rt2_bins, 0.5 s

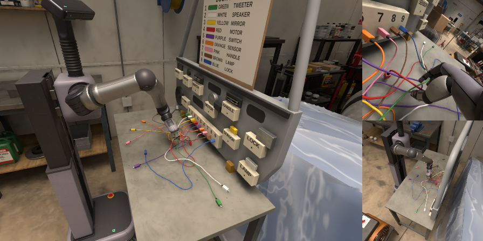R 505 -160 84, 29 0 -96, 0 -100 0, 13, tips 13 22 105, 13 57 105, 5 37 62, -9 34 55. Base. Camera 177 -981 673, 34 81 -48, 93 -37 3

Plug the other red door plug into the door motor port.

0 128 128 127 128 128 128 239 128 133 128 128 123 127 128 128 128 128 128 128 128 128 128
